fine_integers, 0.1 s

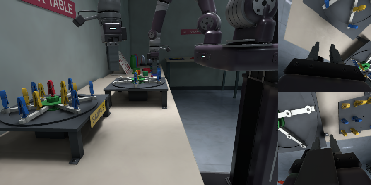R 340 -329 135, 0 1 -100, 0 -100 -1, 34. L 474 233 234, -1 0 -100, 37 -93 0, 36. Base. Camera 347 750 291, 9 -96 -27, -100 -8 -3
33963,-32854,13512,-31276,58,-20,3372,47350,23306,23371,30832,5966,-115,3641,0,0,0

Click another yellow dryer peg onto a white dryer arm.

31911,-37926,11824,-31391,67,23,3372,47345,23281,23377,30836,5967,-115,3641,11,10,-1
